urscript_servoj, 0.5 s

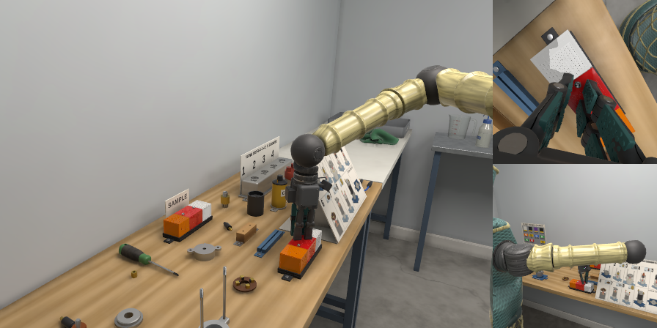R joints 93 61 68 122 80 72 -157, 598 -278 936, 0 0 -100, -62 78 0, 17. Torso joints 772. Camera 284 647 1435, 45 -84 -31, -88 -48 3
servoj([1.6180, 1.0678, 1.1784, 2.1217, 1.4013, 1.2616, -2.7405])
rq_move(217)
set_torso([0.772])

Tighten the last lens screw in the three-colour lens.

servoj([1.6192, 1.0660, 1.1709, 2.1224, 1.3967, 1.2555, -2.8247])
rq_move(237)
